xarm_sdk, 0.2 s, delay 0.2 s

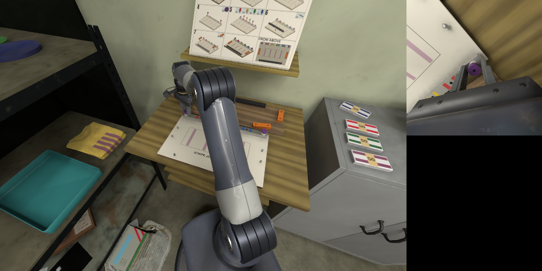R 647 39 55, 0 0 -100, 87 50 0, 32. Base. Camera 16 132 601, 62 -18 -76, -28 -96 0
arm.set_servo_cartesian([647.4, 38.8, 54.8, -179.9, 0.0, 119.7])
arm.set_gripper_position(245)
base.move(0.0, 0.0, 0.0)

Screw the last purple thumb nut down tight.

arm.set_servo_cartesian([647.9, 39.3, 55.1, -179.9, -0.1, 170.7])
